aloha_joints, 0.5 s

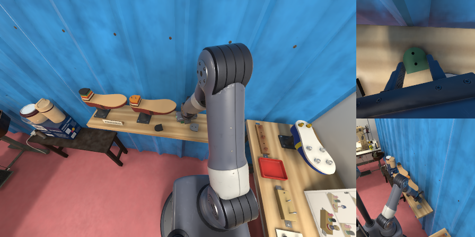R joints -16 43 105 -7 10 11, 510 125 877, 37 8 -92, 21 -98 0, 47. Torso joints 540. Camera 15 155 1557, 60 1 -80, 2 -100 0
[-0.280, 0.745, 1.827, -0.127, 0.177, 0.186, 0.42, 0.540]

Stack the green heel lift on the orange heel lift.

[-0.279, 0.705, 1.856, -0.050, 0.187, 0.077, 0.37, 0.540]
